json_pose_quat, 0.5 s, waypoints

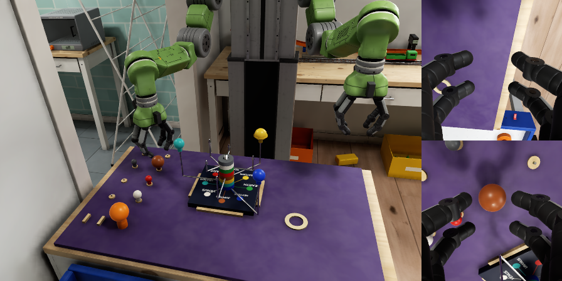R 437 -258 877, 0 0 -100, -83 56 0, 39, tips 18 -27 146, 18 28 146, -18 28 146, -18 -27 147. L 407 304 984, 0 0 -100, -11 99 0, 38, tips 19 27 146, 18 -27 146, -18 -27 146, -18 27 146. Base. Camera 1203 155 1408, -82 -25 -52, -26 96 -6
{"right": {"position": [0.437, -0.258, 0.877], "rotation": [0.001, 0.469, -0.883, 0.000], "gripper": 0.039, "thumb": [0.018, -0.027, 0.146], "index": [0.018, 0.028, 0.146], "middle": [-0.018, 0.028, 0.146], "ring": [-0.018, -0.027, 0.147]}, "left": {"position": [0.407, 0.304, 0.984], "rotation": [0.001, 0.054, -0.999, 0.000], "gripper": 0.038, "thumb": [0.019, 0.027, 0.146], "index": [0.018, -0.027, 0.146], "middle": [-0.018, -0.027, 0.146], "ring": [-0.018, 0.027, 0.146]}, "base": [0.000, 0.000, 0.000]}

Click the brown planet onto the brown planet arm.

{"right": {"position": [0.437, -0.257, 0.839], "rotation": [0.001, 0.472, -0.882, -0.001], "gripper": 0.040, "thumb": [0.018, -0.026, 0.146], "index": [0.018, 0.027, 0.146], "middle": [-0.018, 0.027, 0.146], "ring": [-0.018, -0.026, 0.147]}, "left": {"position": [0.407, 0.305, 0.984], "gripper": 0.037, "middle": [-0.018, -0.026, 0.146]}}
